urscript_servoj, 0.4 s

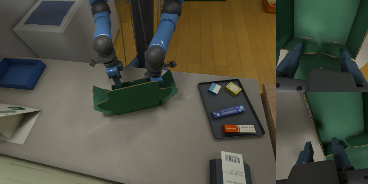R joints -18 14 91 4 -99 -84, 514 -62 104, 9 9 -99, 97 22 10, 40. L joints -11 16 83 0 -100 -62, 525 125 78, 0 0 -100, -96 -28 0, 80. Torso joints 757. Base. Camera 911 143 719, -47 -14 -87, -11 99 -9
servoj([-0.3096, 0.2408, 1.5917, 0.0628, -1.7247, -1.4726]) # right
rq_move(146) # right
servoj([-0.2005, 0.2867, 1.4496, -0.0024, -1.7410, -1.0836]) # left
rq_move(38) # left
set_torso([0.757])
set_base([0.000, 0.000, 0.0000])

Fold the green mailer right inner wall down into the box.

servoj([-0.2160, 0.2767, 1.6286, 0.1045, -1.7253, -1.2593]) # right
servoj([-0.1935, 0.2928, 1.4057, 0.0073, -1.7184, -1.0874]) # left
rq_move(36) # left
set_base([0.000, 0.000, 0.0002])
